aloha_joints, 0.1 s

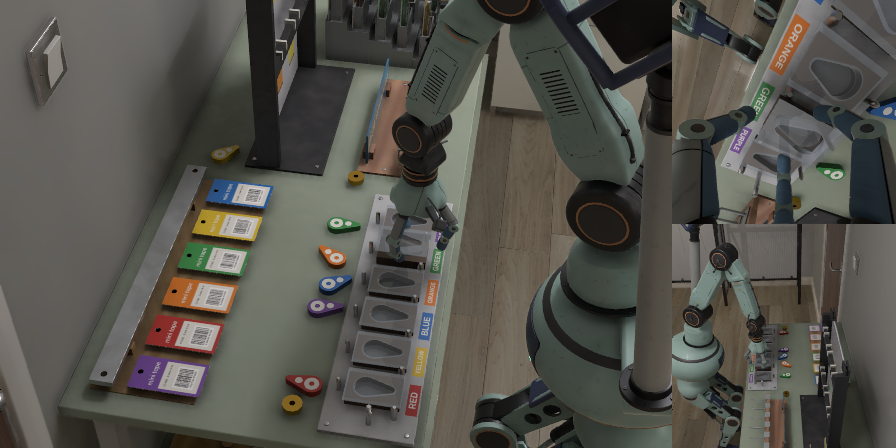R joints 20 16 139 8 17 -28, 270 -113 853, -1 -1 -100, 100 0 -1, 75, tips 0 -44 147, 40 23 147, -40 23 147. Torso joints 255. Base. Camera 163 1198 2121, 14 -72 -68, -98 -18 0
[0.355, 0.274, 2.431, 0.143, 0.299, -0.484, 0.53, 0.000, -0.044, 0.147, 0.040, 0.023, 0.147, -0.040, 0.023, 0.147, 0.255, 0.000, 0.000, 0.000]

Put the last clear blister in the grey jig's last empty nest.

[0.347, 0.301, 2.429, 0.120, 0.274, -0.456, 0.52, 0.000, -0.044, 0.147, 0.038, 0.022, 0.147, -0.038, 0.022, 0.147, 0.255, 0.000, 0.000, 0.000]
